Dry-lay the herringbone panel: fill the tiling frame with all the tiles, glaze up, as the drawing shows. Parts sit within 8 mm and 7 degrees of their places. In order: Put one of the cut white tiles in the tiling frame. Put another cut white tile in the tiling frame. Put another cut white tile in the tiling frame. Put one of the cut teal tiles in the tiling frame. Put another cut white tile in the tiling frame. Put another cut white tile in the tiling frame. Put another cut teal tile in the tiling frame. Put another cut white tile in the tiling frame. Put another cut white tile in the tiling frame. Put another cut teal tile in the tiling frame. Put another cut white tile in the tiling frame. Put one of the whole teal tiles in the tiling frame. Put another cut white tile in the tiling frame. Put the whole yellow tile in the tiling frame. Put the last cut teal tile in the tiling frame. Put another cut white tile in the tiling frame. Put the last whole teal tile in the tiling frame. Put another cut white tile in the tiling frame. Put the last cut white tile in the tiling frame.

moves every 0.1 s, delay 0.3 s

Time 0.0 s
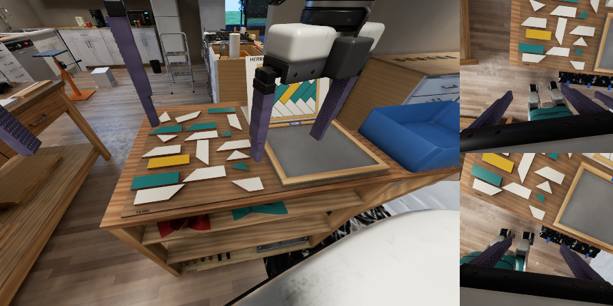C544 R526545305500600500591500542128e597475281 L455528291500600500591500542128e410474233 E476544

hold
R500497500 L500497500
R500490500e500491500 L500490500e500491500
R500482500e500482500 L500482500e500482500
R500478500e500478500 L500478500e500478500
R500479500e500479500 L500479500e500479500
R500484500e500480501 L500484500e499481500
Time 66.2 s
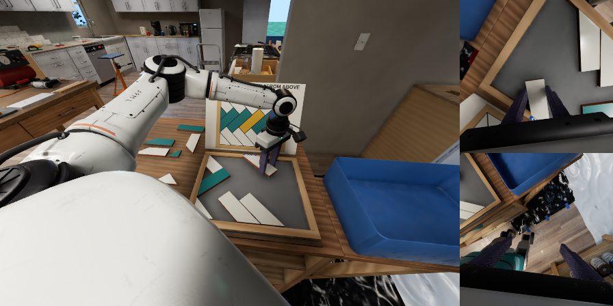C542 R579546230500600500570500429128e581476154 L534610353500600500423500436047e462526345 E546542

L500503500
hold
hold
hold
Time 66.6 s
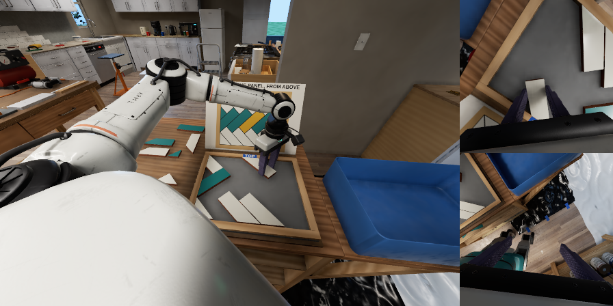C542 R579546230500600500570500429128e581476154 L534613353500600500423500436047e462527345 E546542

L500501500499500500510
L500501500500500500506
hold
hold
hold
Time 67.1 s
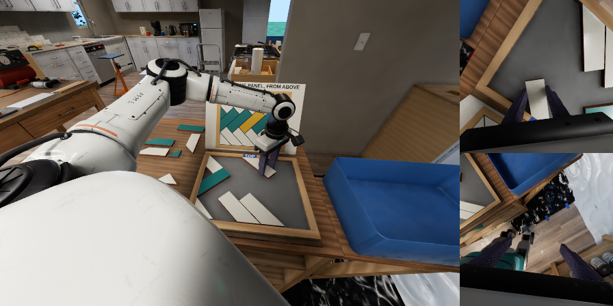C541 R579546230500600500570500429128e581476155 L534613353499600500423499436047e462527345 E546542

hold
L500495500
L500487500
L497481502
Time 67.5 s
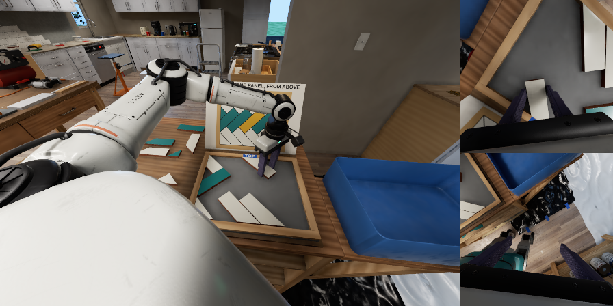C542 R579546230500600500570500429128e581476154 L534613353499600500423500436053e462527345 E546542

L489479505499498500500
L476481510499495500505e475489500
L463485515500493500500
L452490520500491500500
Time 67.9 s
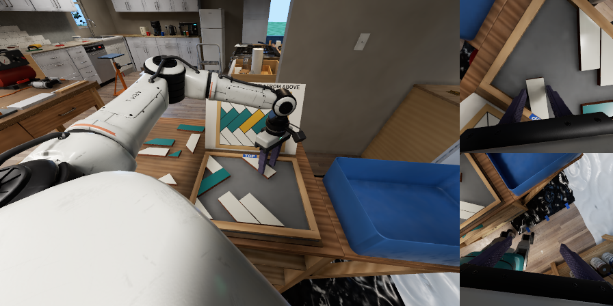C541 R579546230500600500570500429128e581476155 L534609354499600500423500436053e461526345 E546542

L445494523500489500500
L441497524500489500500
L441498525500489501500
L440500525500489501500e458505487
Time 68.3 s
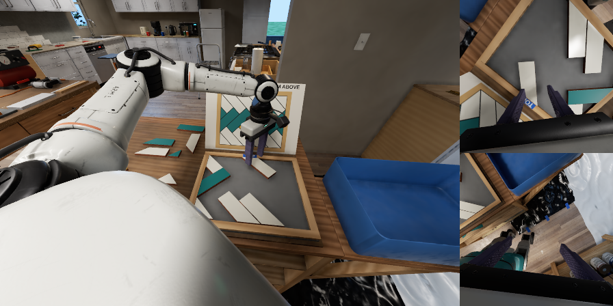C541 R579546230500600500570500429128e581476155 L519602360500600500430500429058e446523345 E546542

L441500525500488501500
L441500525500488501500
L440500525500489501500
L440500526500489500500
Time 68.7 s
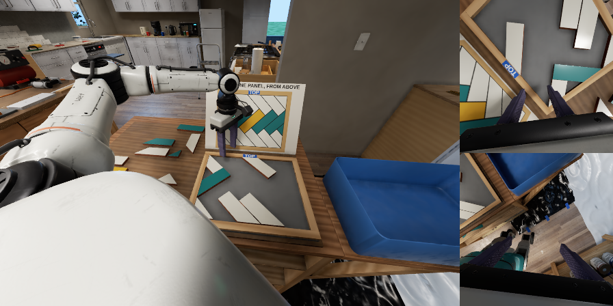C541 R579546230500600500570500429128e581476154 L493601370500600500443500418058e424526340 E546542

L441500525500488500500
L441500525500488501500
L441500525501489501500
L441503525501489501500
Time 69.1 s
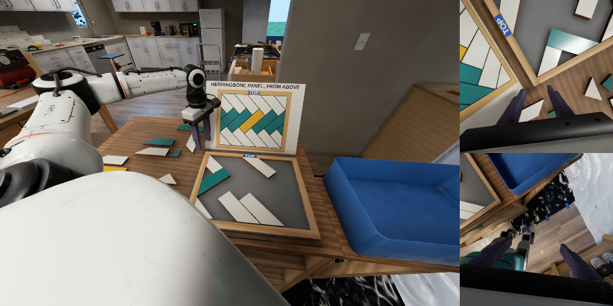C541 R579546230500600500570500429128e581476154 L467601381501600500458500409058e410531332 E546542

L442508525500489501500
L447515523500490501500
L454522520501491501500
L464522516501493501500
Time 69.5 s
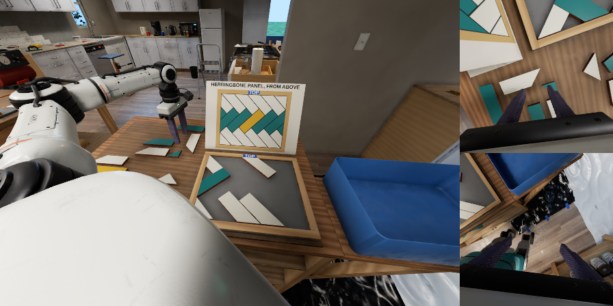C541 R579546230500600500570500429128e581476154 L441601391501600500475500403058e403534327 E546542

L476518511501495501500
L487511507
L494504503
hold
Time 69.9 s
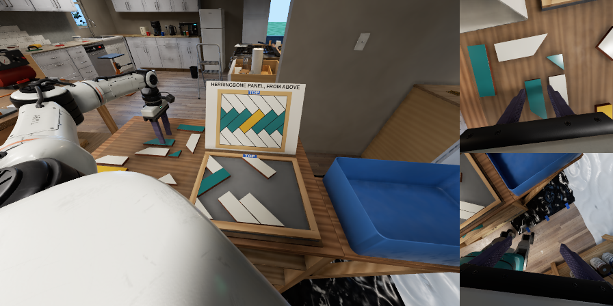C541 R579546230500600500570500429128e581476154 L420609400500600499488499401058e403535327 E546542

L501500500
hold
L500502500500499500500
L500505499
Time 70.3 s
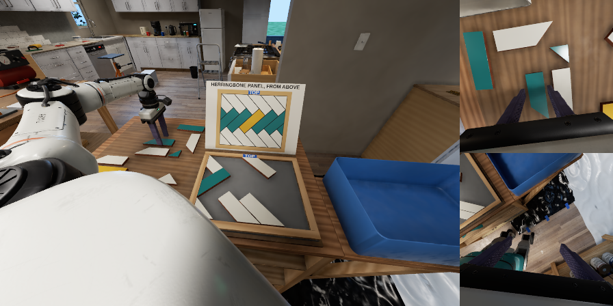C541 R579546230500600500570500429128e581476154 L416612401500600500490500401058e404535328 E546542

L500507499
L500509500
L500508500500500500460
L500504500500500500460
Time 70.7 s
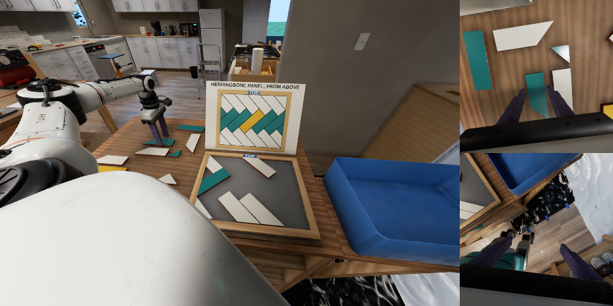C541 R579546230500600500570500429128e581476155 L417613401500600500491500400058e404535328 E546542

L501501500500500500460
hold
L500500500500500500490
L500500500500500500490
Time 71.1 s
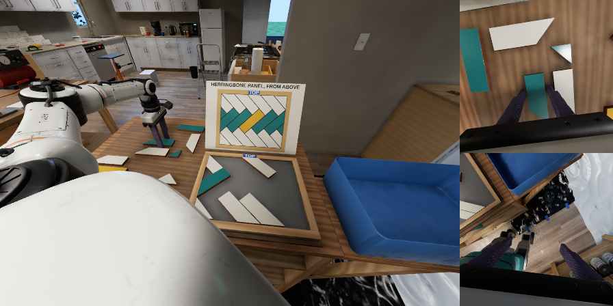C542 R579546230500600500570500429128e581476154 L417616401500600500491500400058e404535328 E546542

L500493500500500500490
L500482500
L504473499500502500500
L511469495500506500500
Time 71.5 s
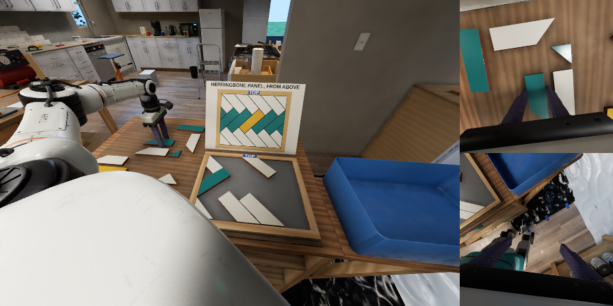C541 R579546230500600500570500429128e581476154 L417616401500600500491500400047e404535328 E546542

L523471490500511500500
L535477485499517500500
L546484480499522500500
L553490477499526500500
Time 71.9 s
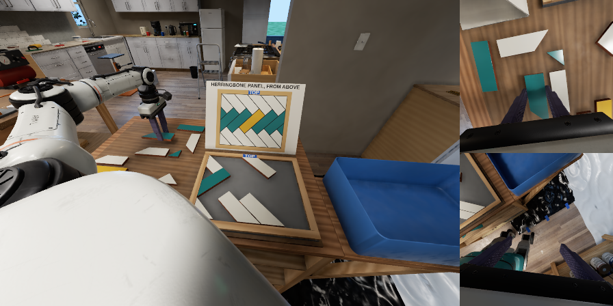C542 R579546230500600500570500429128e581476154 L420605400500600501485501401047e403535327 E546542

L556494474500528500500
L556498473499528499500
L556499472499528499500
Re500500501 L556500472499528499500e515491511
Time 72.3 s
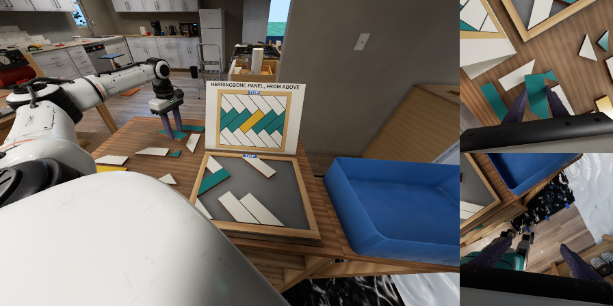C541 R579546230500600500570500429128e581476155 L444598390499600501447500415047e403534327 E546542

L556500471500529500500
L556499471500529499500
L555501469499528500500
L554499470499528499500
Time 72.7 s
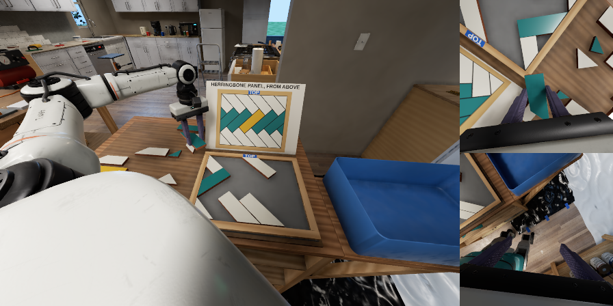C542 R579546230500600500570500429128e581476155 L468598378499600501417500445047e409531332 E546542

L554499469499528499500e533488515
L553500468500528499500e537487514
L553500467500528499500e541489513
L552499467500528499500e543491511
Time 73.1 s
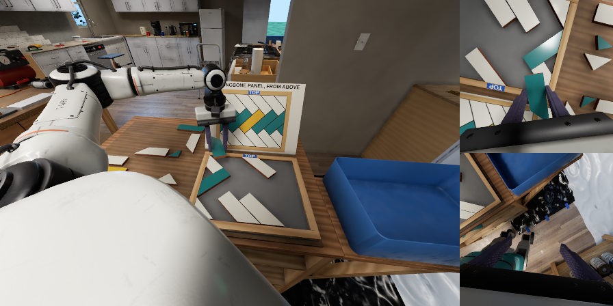C542 R579546230500600500570500429128e581476154 L489598366500600500402499479047e418528337 E546542

L552499466500528499500e547492509
L551499465500528500500e549493506
L551503465500527500500e549495503
L550508466499527499500e551497499
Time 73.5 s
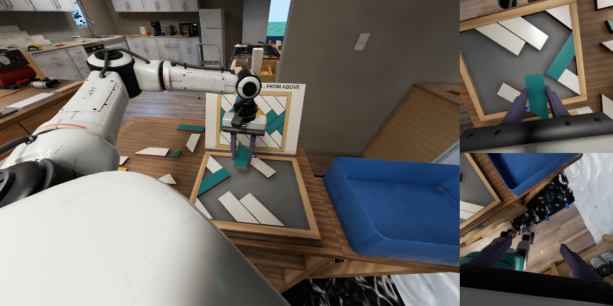C542 R579546230500600500570500429128e581476154 L512598352500600500402500522047e436523343 E546542

L545514468499525499500
L539519471500522499500
L531519477500517499500
L521515485500512499500
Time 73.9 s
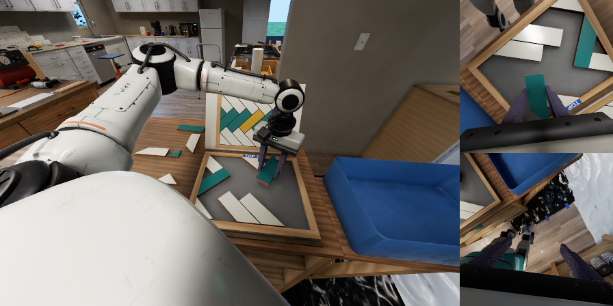C541 R579546230500600500570500429128e581476155 L534600337499600499420500560047e458520344 E546542

L511509492500506499500
L504503497500502499500
hold
hold
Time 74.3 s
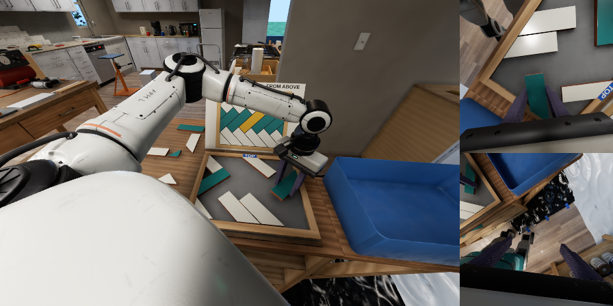C541 R579546230500600500570500429128e581476155 L546608328499600500436500577047e474524342 E546542

L499502501
L498504501
L498506501
L499507500
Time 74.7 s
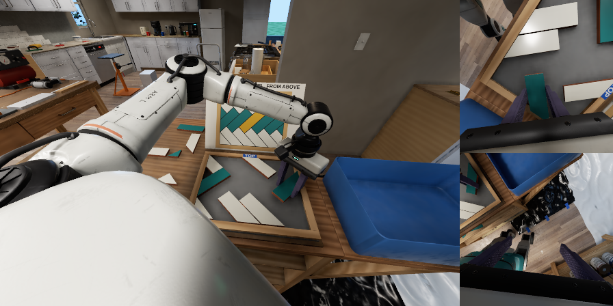C541 R579546230500600500570500429128e581476154 L546608328500600500436500577047e474525342 E546542

L500507500
L501506500
L501505500
hold
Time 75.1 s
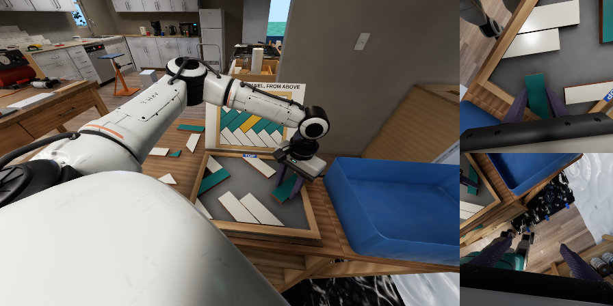C541 R579546230500600500570500429128e581476154 L546611328500600500436500577047e474526343 E546542

hold
hold
L500501500500500500510
L500501500500500500506
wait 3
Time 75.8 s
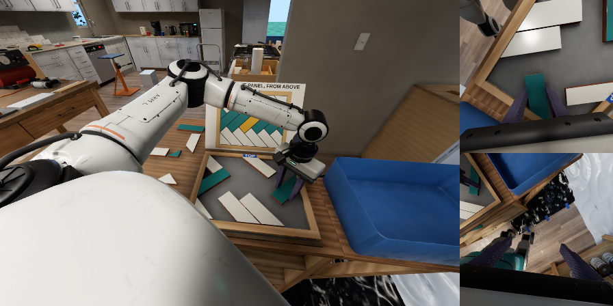C541 R579546230500600500570500429128e581476154 L546613328500600500436500577047e475527343 E546542

hold
L500495499e501493499
L500487499
L497480503500498500500
